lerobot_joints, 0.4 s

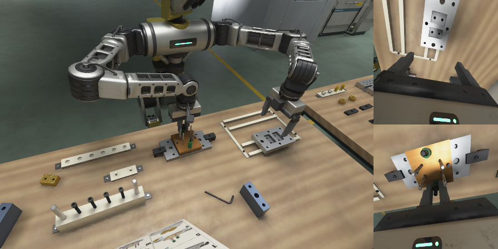R joints 94 33 -102 122 -92 80 -90, 336 -85 68, 0 0 -100, -2 -100 0, 16. L joints 98 40 -91 87 96 -94 -45, 500 200 158, 0 0 -100, 100 -3 0, 104. Torso joints 409. Base. Camera 813 -338 627, -62 35 -70, 42 90 8
{"right_j1.pos": 94.2, "right_j2.pos": 33.1, "right_j3.pos": -101.8, "right_j4.pos": 122.1, "right_j5.pos": -92.2, "right_j6.pos": 80.1, "right_j7.pos": -89.7, "right_grip.pos": 14, "left_j1.pos": 97.5, "left_j2.pos": 39.8, "left_j3.pos": -91.0, "left_j4.pos": 86.6, "left_j5.pos": 95.5, "left_j6.pos": -94.0, "left_j7.pos": -44.9, "left_grip.pos": 94, "t1.pos": 408.6, "forward.pos": 0.0, "left.pos": 0.0, "turn_left.pos": 0.0}

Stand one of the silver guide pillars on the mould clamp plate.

{"right_j1.pos": 94.8, "right_j2.pos": 33.2, "right_j3.pos": -101.2, "right_j4.pos": 122.3, "right_j5.pos": -91.3, "right_j6.pos": 80.7, "right_j7.pos": -89.7, "right_grip.pos": 27, "left_j1.pos": 97.5, "left_j2.pos": 39.8, "left_j3.pos": -91.0, "left_j4.pos": 86.7, "left_j5.pos": 95.5, "left_j6.pos": -94.0, "left_j7.pos": -44.9, "left_grip.pos": 94, "t1.pos": 408.7, "forward.pos": -0.1, "left.pos": 0.0, "turn_left.pos": 0.0}
